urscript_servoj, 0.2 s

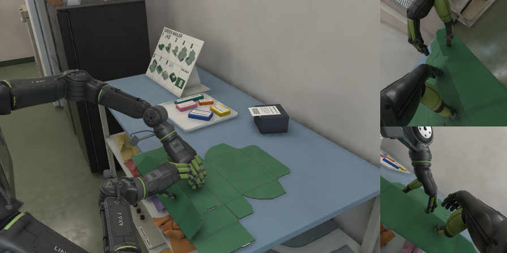R joints 45 34 -80 119 -25 -71 83, 499 -47 828, 63 10 -77, 75 13 64, 53, tips 14 12 125, 21 80 125, 4 80 125, -12 81 122, -27 83 109. L joints 79 28 -98 77 100 -37 -50, 561 41 774, 25 0 -97, -9 100 -2, 96, tips 15 11 123, 21 -106 124, 4 -107 125, -13 -107 122, -28 -104 102. Torso joints 344. Base. Camera 190 -745 1437, 39 78 -48, 88 -47 -3
servoj([0.7856, 0.6019, -1.3973, 2.0704, -0.4418, -1.2471, 1.4424]) # right
rq_move(113) # right
set_thumb([0.014, 0.012, 0.125]) # right
set_index([0.021, 0.080, 0.125]) # right
set_middle([0.004, 0.080, 0.125]) # right
set_ring([-0.012, 0.081, 0.122]) # right
set_little([-0.027, 0.083, 0.109]) # right
servoj([1.3709, 0.4861, -1.7058, 1.3384, 1.7532, -0.6470, -0.8644]) # left
rq_move(0) # left
set_thumb([0.015, 0.011, 0.123]) # left
set_index([0.021, -0.106, 0.124]) # left
set_middle([0.004, -0.107, 0.125]) # left
set_ring([-0.013, -0.107, 0.122]) # left
set_little([-0.028, -0.104, 0.102]) # left
set_torso([0.344])
set_base([0.000, 0.000, 0.0000])

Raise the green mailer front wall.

servoj([0.7735, 0.5762, -1.4037, 2.1502, -0.4444, -1.3422, 1.4031]) # right
rq_move(95) # right
set_thumb([0.016, 0.003, 0.124]) # right
set_index([0.021, 0.086, 0.125]) # right
set_middle([0.004, 0.087, 0.125]) # right
set_ring([-0.012, 0.087, 0.122]) # right
set_little([-0.027, 0.089, 0.108]) # right
servoj([1.3639, 0.4649, -1.7319, 1.3154, 1.7392, -0.6679, -0.8608]) # left
rq_move(23) # left
set_thumb([0.018, 0.008, 0.123]) # left
set_index([0.023, -0.102, 0.125]) # left
set_middle([0.008, -0.103, 0.127]) # left
set_base([0.000, 0.000, 0.0001])
